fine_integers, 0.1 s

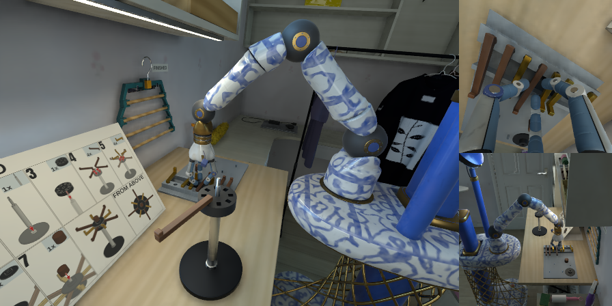R 541 68 902, 0 -1 -100, 100 -1 0, 25, tips 0 -21 147, 18 10 147, -18 11 147. Base. Camera 278 676 1316, 24 -88 -41, -95 -30 9
54128,6784,90250,22276,22075,-64,2545,0,-2064,14675,1805,990,14703,-1803,1065,14682,0,0,0

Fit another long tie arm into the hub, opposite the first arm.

54152,6814,88997,22267,22071,-32,2564,0,-2063,14680,1785,970,14695,-1794,1065,14685,4,-2,-3
